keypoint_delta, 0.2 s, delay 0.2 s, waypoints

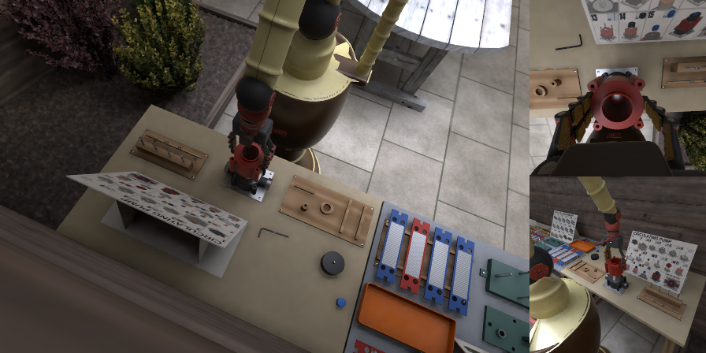R 22 782 428, 0 100 0, -92 0 40, 92. Base. Camera 1756, 8 91 42, 100 -8 0

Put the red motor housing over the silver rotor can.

R500507500494499504508499496 B501500500
